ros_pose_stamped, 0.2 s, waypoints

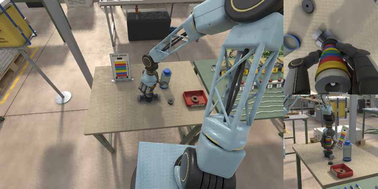R 563 195 104, -2 1 -100, -76 64 2, 52, tips 0 -38 176, 30 23 177, 0 38 179, -30 23 176. Camera 12 209 827, 58 4 -82, 7 -100 0
pose: {position: {x: 0.5633, y: 0.1952, z: 0.1035}, orientation: {x: 0.421, y: -0.907, z: -0.008, w: 0.009}}
gripper: {position: 0.0522}
thumb: {thumb_x: 0.0000, thumb_y: -0.0378, thumb_z: 0.1755}
index: {index_x: 0.0303, index_y: 0.0233, index_z: 0.1767}
middle: {middle_x: 0.0000, middle_y: 0.0377, middle_z: 0.1787}
ring: {ring_x: -0.0303, ring_y: 0.0229, ring_z: 0.1759}

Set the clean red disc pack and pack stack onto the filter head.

pose: {position: {x: 0.5633, y: 0.1952, z: 0.0907}, orientation: {x: 0.421, y: -0.907, z: -0.008, w: 0.008}}
gripper: {position: 0.0375}
thumb: {thumb_x: 0.0000, thumb_y: -0.0246, thumb_z: 0.1725}
index: {index_x: 0.0303, index_y: 0.0210, index_z: 0.1763}
middle: {middle_x: 0.0000, middle_y: 0.0215, middle_z: 0.1755}
ring: {ring_x: -0.0303, ring_y: 0.0198, ring_z: 0.1750}
